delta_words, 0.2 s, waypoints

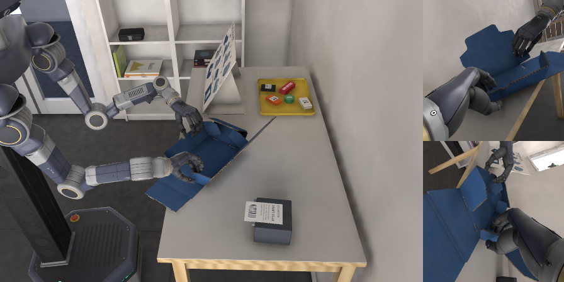R -103 909 884, 59 80 1, 27 -21 94, 27, tips 15 26 124, 21 68 126, 4 67 125, -13 68 121, -28 70 110. L -130 911 1118, 19 86 -47, -71 45 54, 36, tips 15 -21 124, 21 -72 126, 4 -72 126, -13 -73 122, -27 -75 109. Base. Camera 1768, -3 65 76, 100 5 0

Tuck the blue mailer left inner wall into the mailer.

R right 0 close 1t500499500i499500500m500500500r500500500l500500500 L right 2 down 5 near 2 tipaway 0 open 1t500500500i500500500r500500500l500500500 B500500500
